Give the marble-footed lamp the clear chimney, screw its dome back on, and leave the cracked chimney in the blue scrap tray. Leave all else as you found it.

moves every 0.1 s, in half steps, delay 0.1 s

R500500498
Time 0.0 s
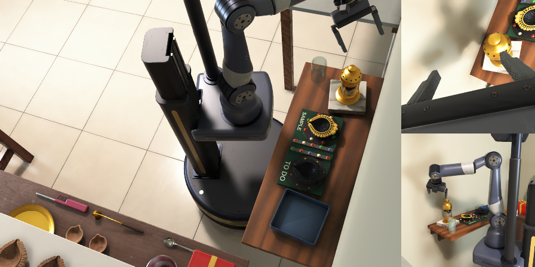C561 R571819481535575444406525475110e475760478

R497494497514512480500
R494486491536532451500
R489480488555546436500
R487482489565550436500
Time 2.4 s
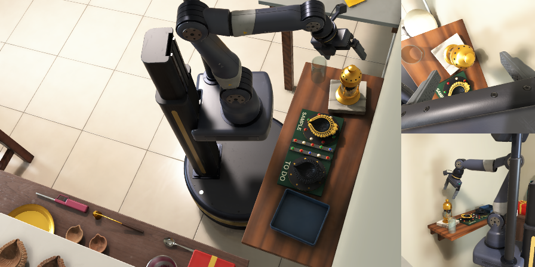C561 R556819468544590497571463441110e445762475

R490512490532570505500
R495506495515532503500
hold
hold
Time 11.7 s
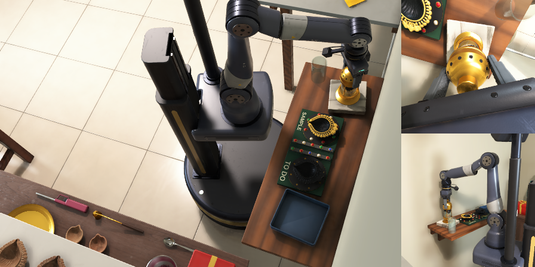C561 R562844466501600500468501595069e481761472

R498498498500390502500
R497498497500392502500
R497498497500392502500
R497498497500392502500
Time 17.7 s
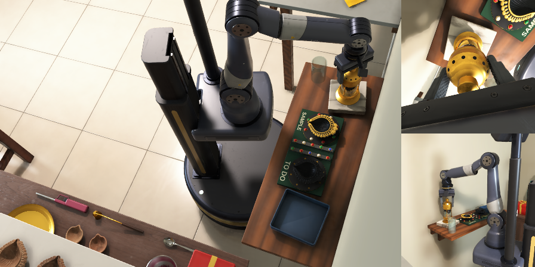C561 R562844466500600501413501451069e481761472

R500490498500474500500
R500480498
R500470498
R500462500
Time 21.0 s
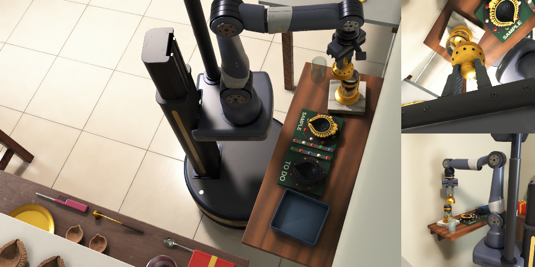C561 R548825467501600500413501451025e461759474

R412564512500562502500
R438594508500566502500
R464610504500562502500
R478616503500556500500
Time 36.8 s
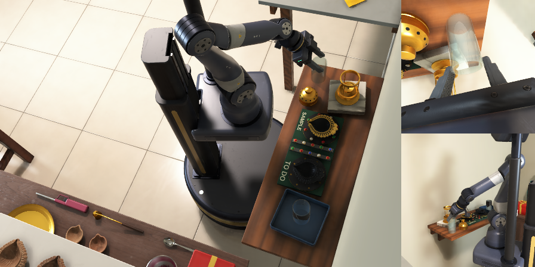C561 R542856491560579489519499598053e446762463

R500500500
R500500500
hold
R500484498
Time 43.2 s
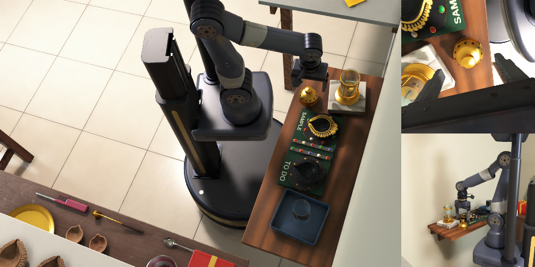C561 R529861470500600500405500531092e456760474

R500556498
R500552500
R500544500
R500534500
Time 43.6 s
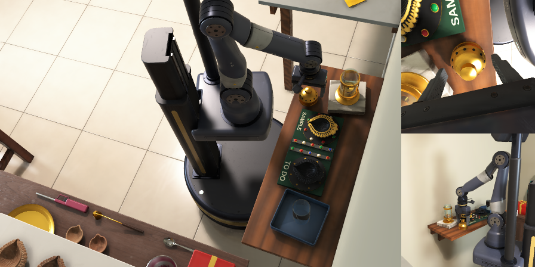C561 R528873470500600500405500531082e465759474

R500526498
R500520498
R500512500
R500504500
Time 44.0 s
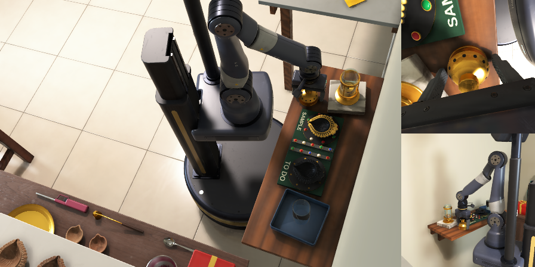C561 R529878470500600500405500531082e470759473

hold
R500500498500500500480
hold
hold
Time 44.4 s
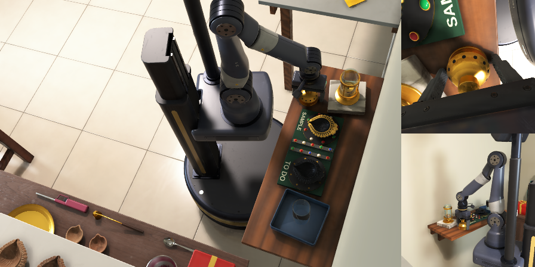C561 R529879470500600500405500531073e470759473

R500498500
hold
hold
R500472500500500500490
R500440500
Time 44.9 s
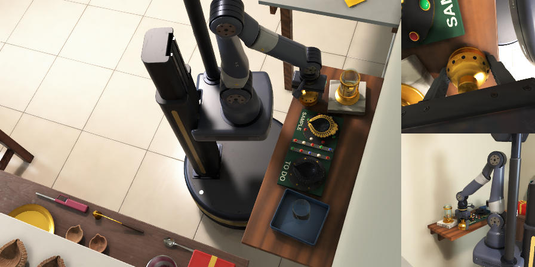C561 R529878470500600500405500531069e468759474

R502414498
R505398497500496500500
R514394497500476500500
R524394497500450500500
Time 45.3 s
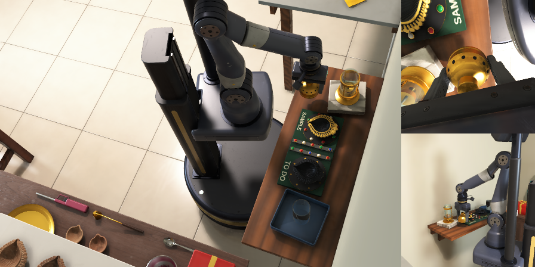C561 R529862470500600500404500530069e456760474

R539398493500434502500
R554408492500428502500
R573432489500424500500
R593458485500424500500
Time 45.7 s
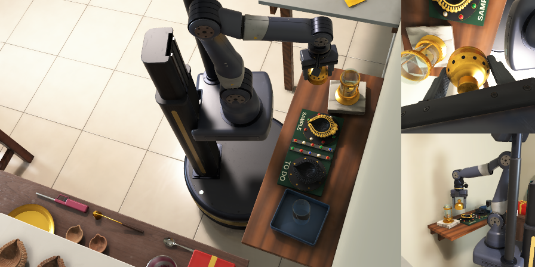C561 R537840469500600500401500486069e455760474

R599482484500432500500
R593500485500442500500
R563514490500460498500
R536522494500478498500
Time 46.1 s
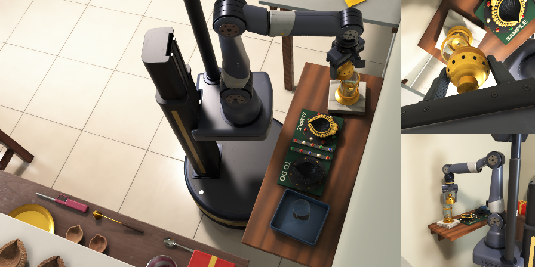C561 R557834466499600500421499439069e474760473

R512516497
hold
hold
hold
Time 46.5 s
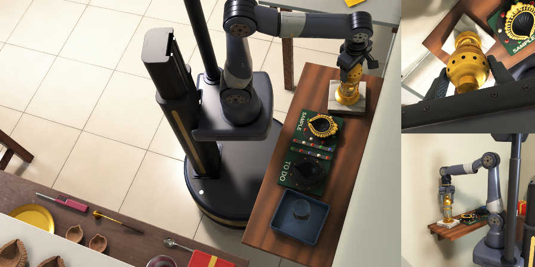C561 R561838466500600500427500432069e479760472

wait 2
R500500498
R498500498
hold
R498498498
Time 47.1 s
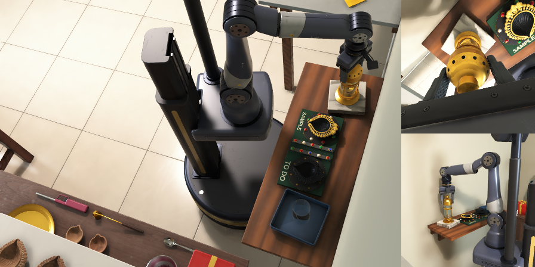C561 R561838466500600500427500432069e479760472

hold
hold
R500514500500498500500
R500530500
R500532498
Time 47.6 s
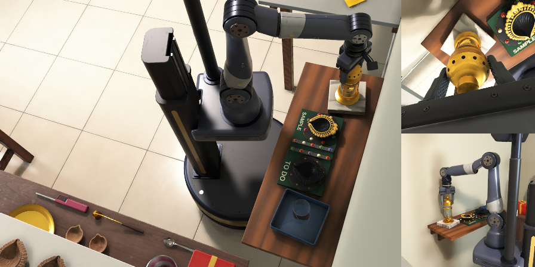C561 R561840466500600500427500431069e479760472

R500522498
hold
R500504498
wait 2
R500502498500548500500
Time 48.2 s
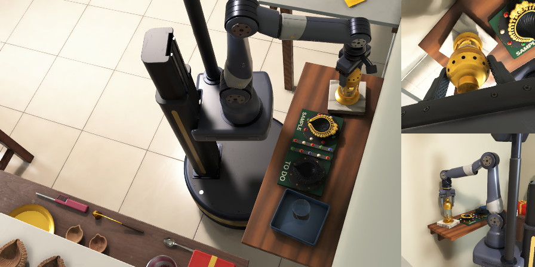C561 R561844466500600500427500431069e480761472

R500502498500598500500
R500502498500616500500
R500502498500618500500
R500502498500618500500
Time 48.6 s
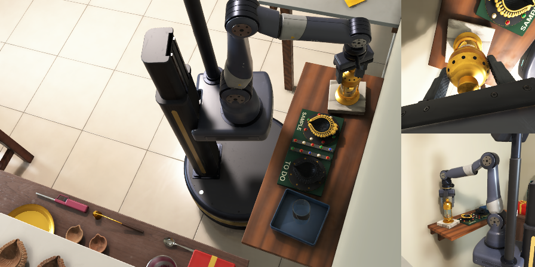C561 R561844466500600500402500482069e481761472

R500502498500620500500
R500502498500620500500
R500502498500618500500
R498502498498618500500
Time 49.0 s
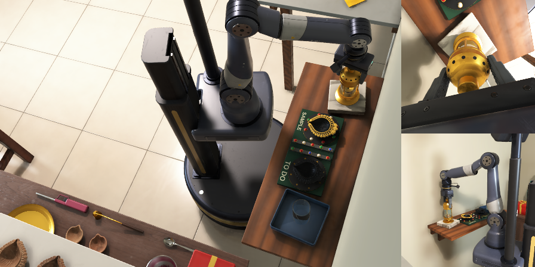C561 R561844466500600500423500564069e481761472

R498502498498618500500
R498502498498620500500
R498502498498618500500
R498502498498618500500
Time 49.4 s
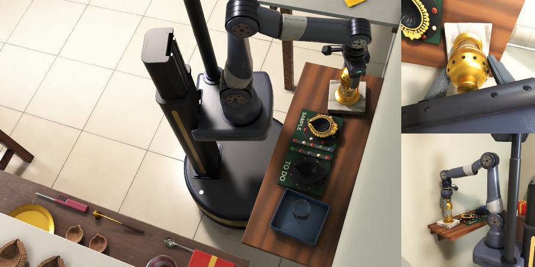C561 R561844466500600501500499600069e481761472

R498502498498618500500
R498502498498618500500
R498502498498620500500
R498502498498620502500
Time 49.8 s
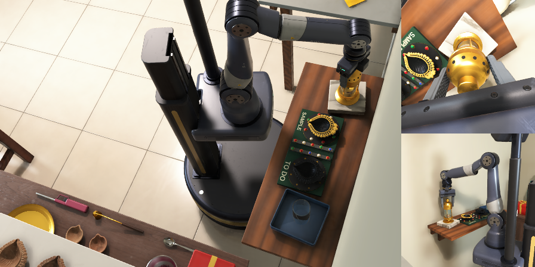C561 R561844465501600501577499564069e480761472

R498502500498618502500
R498502500498620502500
R498502500498620502500
R500502500500620502500
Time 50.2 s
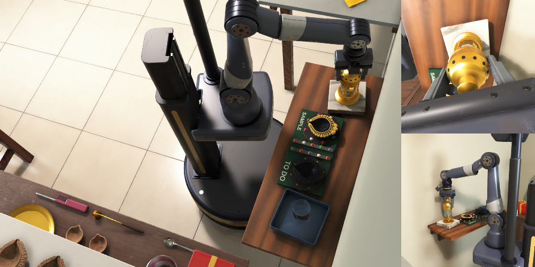C561 R561844465501600500598499482069e480761472

R500502500500608502500
R500502500500570502500
R500504500500526502513
R500504500500506502500
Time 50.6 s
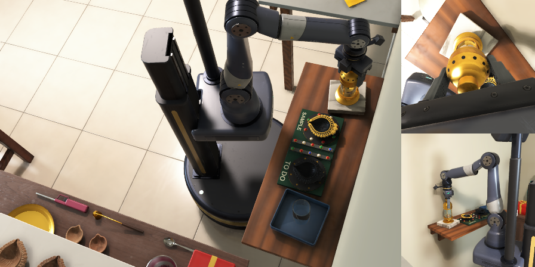C561 R561844465501600500560499420069e480761472

hold
hold
R498498498500492500500
R498498498500450500500
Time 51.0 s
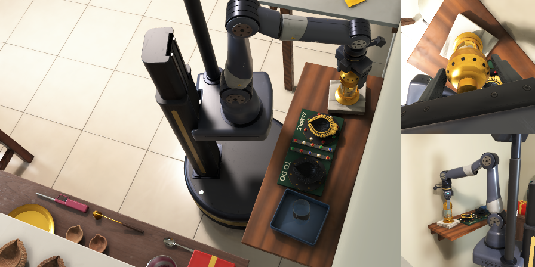C561 R561845465500600500560500420082e481761472

R500498500500406500500
R500498500500386500500
R500498498500384500500
R498498498500382500500
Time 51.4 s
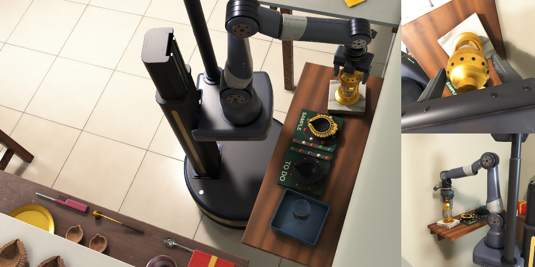C561 R561845465500600500597500475082e481761472

R500500500500380502500
R500500500500380502500
R500500498502382500500
R498498498502382500500
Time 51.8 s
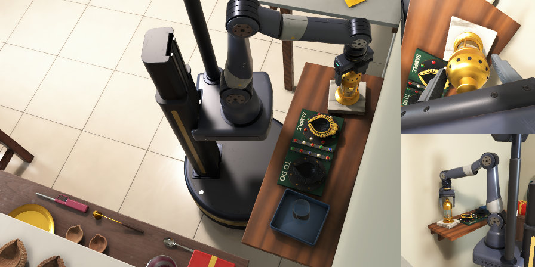C561 R561845465500600500581500559082e481761472

R498498500500382500500
R500498500500382500500
R500500498500384500500
R500500498500382500500
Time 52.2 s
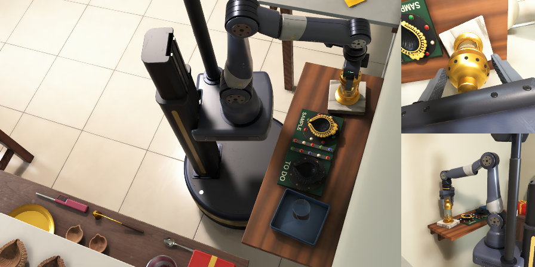C561 R561844466500600500517500599082e481761472

R498498500500384500500
R498498500500382500500
R500498500500382500500
R500500498500382500500
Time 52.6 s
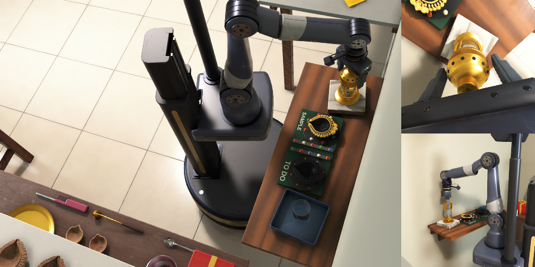C561 R561844466500600500427500568082e481761472

R500500498500390500500
R500500498500432500500
R500498500500476500500
hold
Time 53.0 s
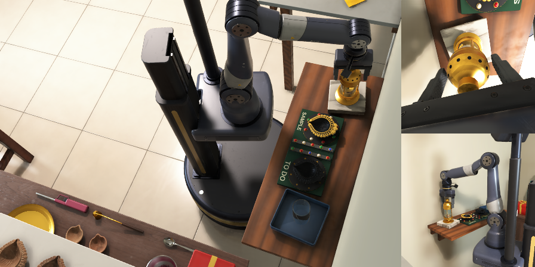C561 R561844465500600500401500511082e481761472

R498500500500500500500
R498500498500500500480
hold
hold
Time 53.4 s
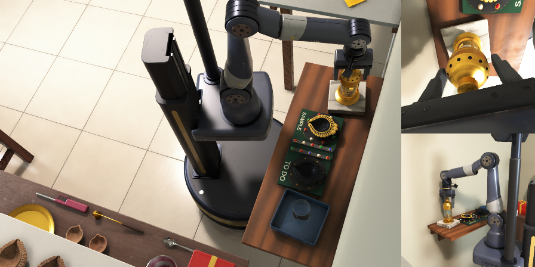C561 R561844465500600500401500510077e481761472

hold
hold
hold
R500500500500508500500
R498498500500550500490
